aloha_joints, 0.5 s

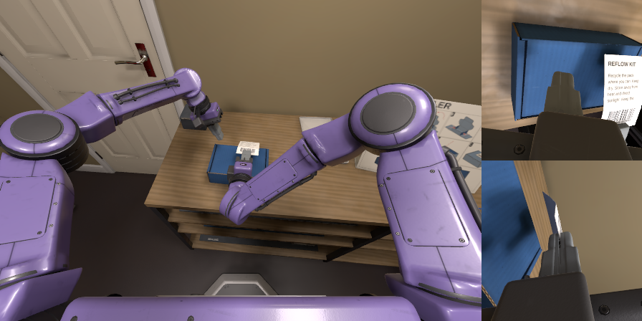R joints 117 0 48 118 -107 -115 89, 516 -20 153, 97 -13 -21, 21 -2 98, 0. L joints 106 22 64 64 -24 -82 48, 614 78 149, -4 -37 -93, -11 -92 37, 0. Torso joints 672. Base. Head 0 52. Camera 125 0 621, 62 0 -79, 0 -100 0
[1.855, 0.386, 1.112, 1.124, -0.413, -1.430, 0.830, 0.00, 2.050, -0.008, 0.836, 2.057, -1.876, -2.007, 1.553, 0.00, 0.672, 0.000, 0.000, 0.000, -0.001, 0.907]

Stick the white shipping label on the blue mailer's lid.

[1.856, 0.389, 1.113, 1.125, -0.415, -1.428, 0.828, 0.00, 1.983, -0.123, 0.828, 1.961, -1.845, -2.115, 1.642, 0.00, 0.671, 0.000, 0.000, 0.000, -0.001, 0.907]
